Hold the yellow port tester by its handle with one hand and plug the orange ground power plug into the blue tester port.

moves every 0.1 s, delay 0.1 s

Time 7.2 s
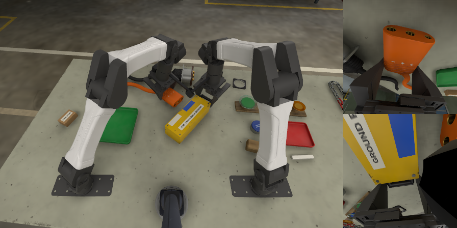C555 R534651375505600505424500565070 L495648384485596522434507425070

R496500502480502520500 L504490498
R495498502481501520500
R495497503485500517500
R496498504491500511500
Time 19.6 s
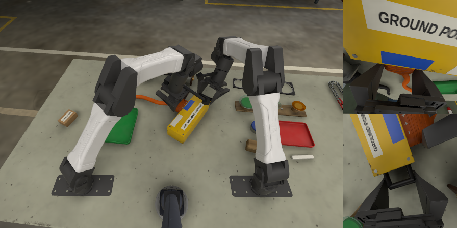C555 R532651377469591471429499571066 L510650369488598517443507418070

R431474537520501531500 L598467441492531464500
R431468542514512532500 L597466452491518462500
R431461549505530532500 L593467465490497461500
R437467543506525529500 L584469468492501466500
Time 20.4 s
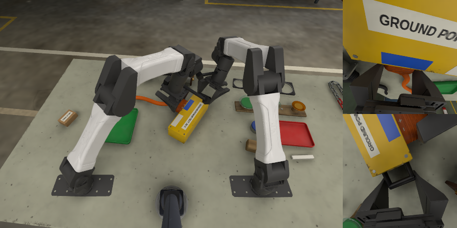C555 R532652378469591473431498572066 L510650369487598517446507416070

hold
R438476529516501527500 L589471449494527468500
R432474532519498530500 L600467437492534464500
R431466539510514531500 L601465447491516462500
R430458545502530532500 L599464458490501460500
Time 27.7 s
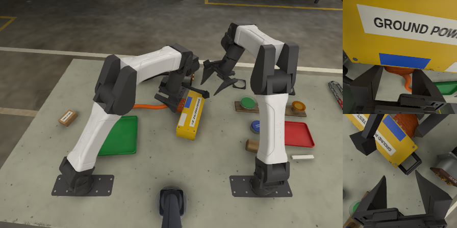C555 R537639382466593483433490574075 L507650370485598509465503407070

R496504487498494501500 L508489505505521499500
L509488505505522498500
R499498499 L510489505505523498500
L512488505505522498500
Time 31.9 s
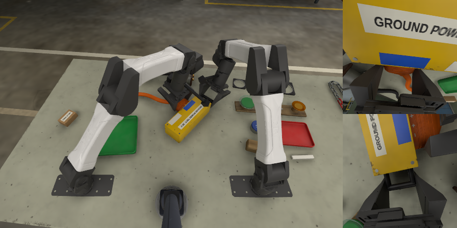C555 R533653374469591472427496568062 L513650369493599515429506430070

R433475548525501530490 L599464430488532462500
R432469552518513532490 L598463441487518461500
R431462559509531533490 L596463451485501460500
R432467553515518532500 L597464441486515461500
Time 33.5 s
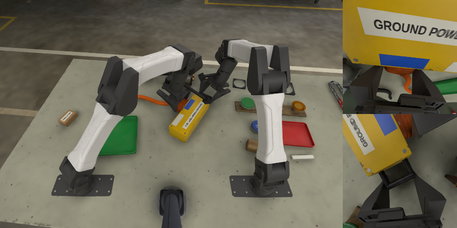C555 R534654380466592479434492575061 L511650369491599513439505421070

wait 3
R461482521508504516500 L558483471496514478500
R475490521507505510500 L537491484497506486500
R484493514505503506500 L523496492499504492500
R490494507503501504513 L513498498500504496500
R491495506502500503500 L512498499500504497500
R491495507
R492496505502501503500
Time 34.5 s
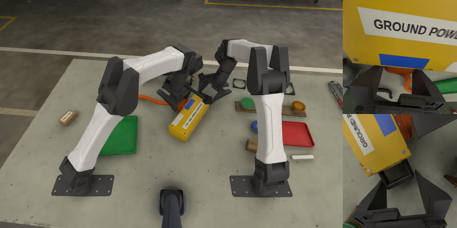C555 R534654380467592479434493574074 L510650370489599514439504421070

R493498502 L511498498501503496500
R492498501500499503500 L504494504502506498500
R492497499500496502500 L498491510504510499500
R491495499499495502500 L499489513505512499500
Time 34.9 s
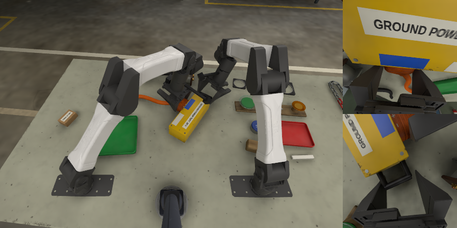C555 R533654381467592480433492574074 L510650370489598514439505421070

R491494500500495502500 L501489513505512499500
R491493501500495503500 L503488514504512498500
R491492501501496503500 L506488513504511497500
R492493502501498502500 L509487509503508496500
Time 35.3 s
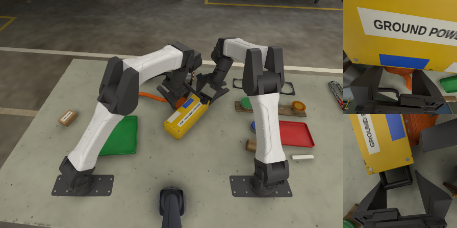C555 R532653378469591473426495568074 L509650374490598517429505429070

R492494502501499502500 L512487505503505495500
L512487503503503494500
R492495502501500503460 L510487504
R493496503501501503460
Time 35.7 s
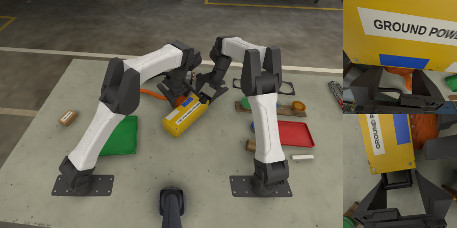C555 R532652378471592472424495565074 L510650375492598517427505432070

R492496504501501504460
R490496505502502504490
R490496505502502504490
R490496505502502504490
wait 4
R474491514504507511500 L536482494501503485500
R458486523506511517500 L560476484498504476500
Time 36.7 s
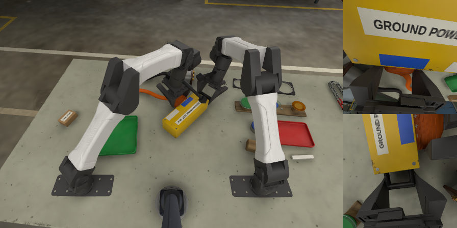C555 R532652378472592472424496564063 L509650375492598517427506432070

R444479529506515523500 L579469475496504468500
R433474535508515529500 L597462465494507461500
R428474534513508531500 L606460454494518459500
R426474533516503532500 L612458446494525457500
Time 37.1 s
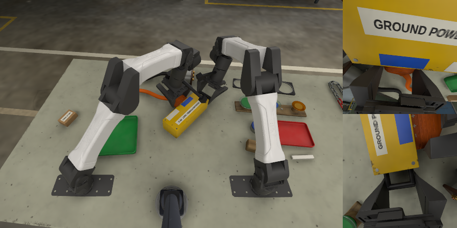C555 R531652379470591473425495566063 L511650374493598516428507431070

R424466540508518533500 L611456457492508455500
R424460545502531534500 L609455467490493453500
R425466538509516533500 L611456457492509455500
R427473528517499531500 L613457446495529457500
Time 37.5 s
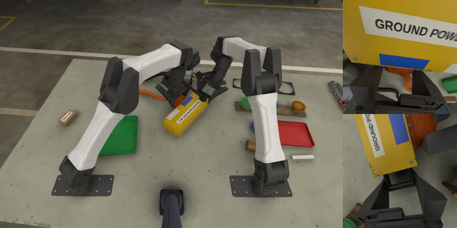C555 R531652380468591474429496571063 L511650375493599515432507427070

R427467533510511532500 L612456456494516455500
R425460541501529533500 L610455467492497454500
R426466536508517532500 L611457456493511456500
R428473527516500530500 L613458444496531457500
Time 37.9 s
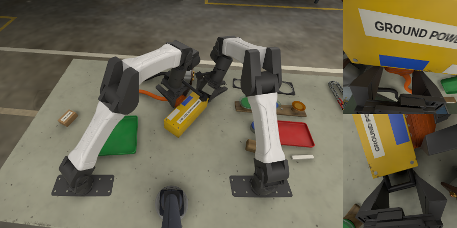C555 R530652380467591474429494571064 L511650374493599515434507425070

R428467531509512531500 L611456454494517456500
R427460539500529532490 L609455464492499454500
R428466535507517530490 L611455454493513456500
R430472525515499529490 L613456444496533458500
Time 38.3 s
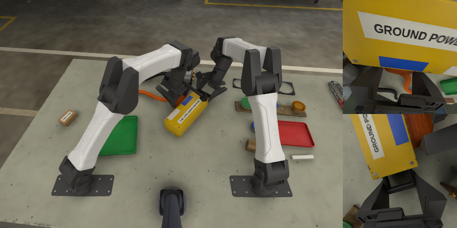C555 R530653381466591475430493571064 L511650374494599515435508424070

R430465531509511530500 L612455455494518456500
R429458542499531531490 L608454468492498455500
R435464536501526527490 L599459469494501460500
R443471526507512523490 L590463468497513465500
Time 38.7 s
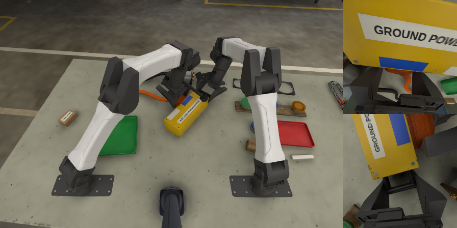C555 R530653380467591475429494571063 L511650374493599515435507425070

R444473522508508523500 L589464467497516466500
L589465467
R444473523
L589465467
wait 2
R436473522512501526500 L602461456497526462500
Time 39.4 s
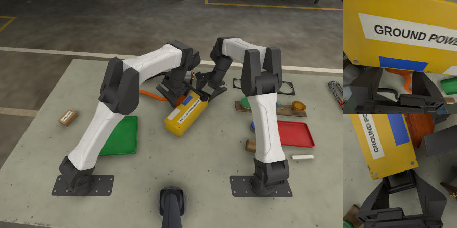C555 R530653380467591475428494570063 L511650374493599515434507426070

R430471522515498529500 L612457448497533458500
R427463531507514530500 L612454460495515455500
R426457540499530531500 L610452470493498454500
R427463533506517530500 L611453459495513456500
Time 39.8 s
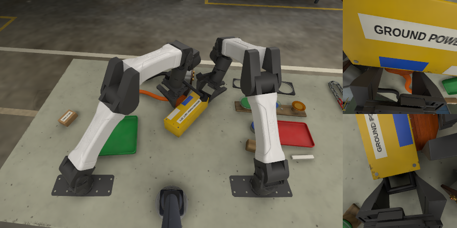C555 R530653379467591474426493567062 L512650374494599515432507427070

R429469523514500529490 L614454448497531457500
R428463528507512531490 L612453458496517455500
R428458537498531531490 L607452471493497454500
R434464533500525527500 L598458471495501459500
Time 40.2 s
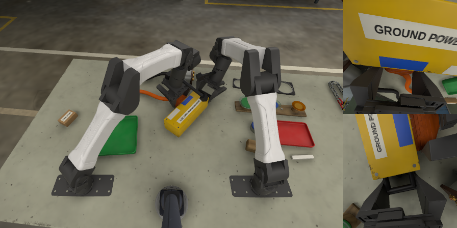C555 R530653380468591474425493566062 L512650375494599516432507427070

R441471522505511524500 L590463470498513464500
R443472519507507524500 L589465470499516465500
R443473519 L589465470
L589465470498515465500
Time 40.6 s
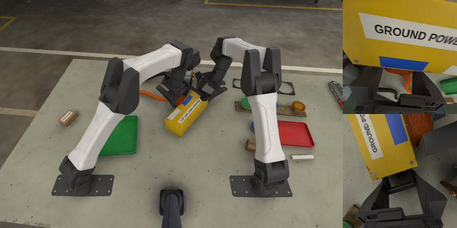C555 R530653381468591475429494571064 L511650375493599515434507425070

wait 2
R456481517505507518500 L566475480499509474500
R469487513504507513500 L544486488499504483500
R479491509503504509500 L529492492499504489500
R486494505502502506500 L518496494500504494510
R487494505 L516496495500504494500
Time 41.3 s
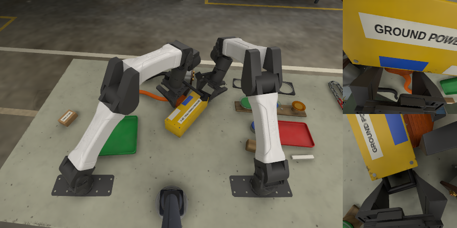C555 R531653381468591475429494570064 L510651375492599515434506425070

R486494506501504505500 L516496495500503494500
R486494505501504505500
R486494505501504505510 L511496497
R486494505501504505508 L512483497501501495500
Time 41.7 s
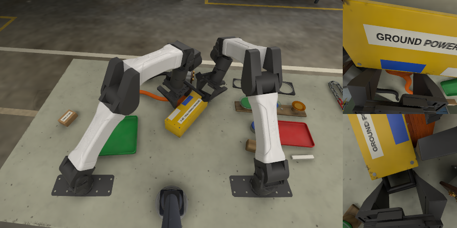C555 R531653380468592475428494569063 L512650374494599515433507426075

R486494505502504504500 L512468495503501495500
R490493505508502499500 L504458490505504495500
R492492505515500493500 L493455483507508496500
R494492506520498488500 L475461471511514498500
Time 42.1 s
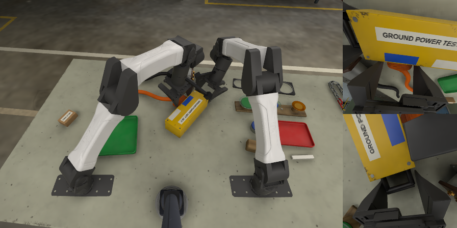C555 R531653381470593478430493571071 L513642372496598517432510428075

R497494507522498485500 L460473462514519500500
R503502509522499482500 L452474455517524501500
R505501508521499482500 L450482457519526502481
R505496507519498484500 L445503458517525507500
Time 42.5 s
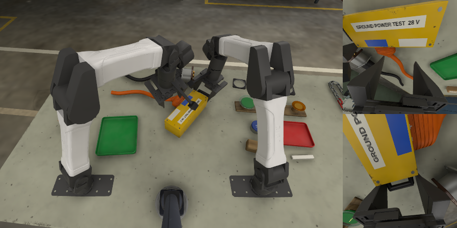C555 R530651382491600504424491564071 L498631358501594534417520449075

R504494505517498486500 L442522458516524511468
R501495504511499492500 L444533461515522512500
R500497502505500497460 L450536467514519511493
R499498501502500499460 L465533481510513507500
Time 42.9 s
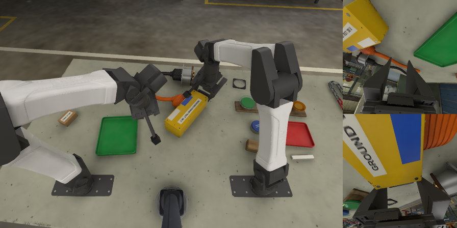C555 R532651384509597524421493561071 L480633344507585553404520480041

R502499499500499499460 L482526494507507503500
R512500496497494496490 L494515500504504501500
R522501493495489492490
R528500498495485490490
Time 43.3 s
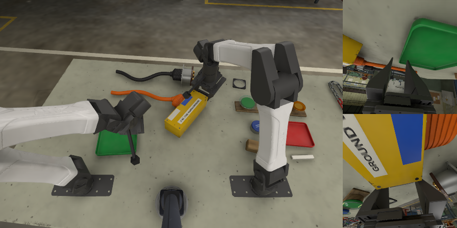C555 R533651384511596525420493560063 L467646337508578562401512497034

R532498506496485491500
R536497517498485492500
R540496526501485492500
R542495533503487493500
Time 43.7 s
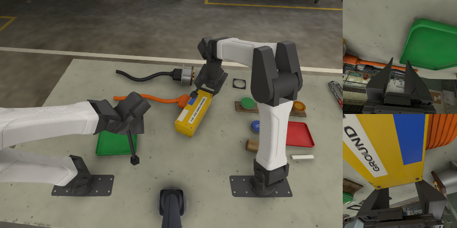C555 R539650389510596526412496547063 L467646337508578562401512498034

R542494537504489493500
R539492541505491493500
R537491545506492493500
R535490545507493494500
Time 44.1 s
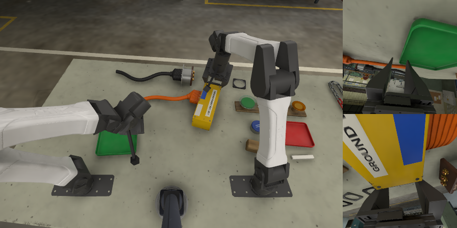C555 R549650400507596529405497532063 L467646337508578562401512498034

R533489545508493494500
R530489542508493494500
R527488540507492494500
R523489533505491494500
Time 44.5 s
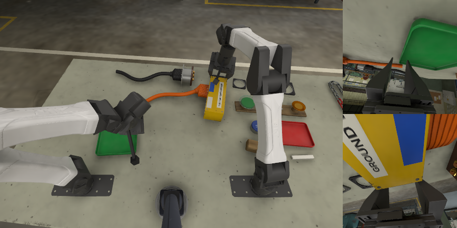C555 R556650412504595530403498522063 L467646337508578562401512498034

R517490525503489495500
R503494509500487497500
R489498493496484499500
R480502474491485501500
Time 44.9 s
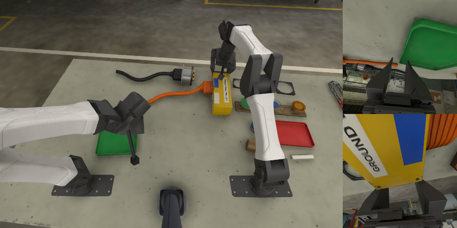C555 R558649419501595532400498509063 L467646337508578562401512498034

R473501461489485502500
R465498453491484503500
R462496449492483503500
R462495449494484503500
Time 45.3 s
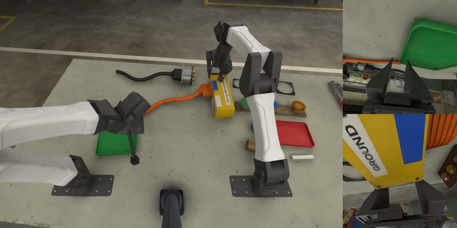C555 R551651412495596526400497495063 L467646337508578562401512498034

R464495451495485503500
R467495451495487503500
R469496451494487502500
R471497451494487502500
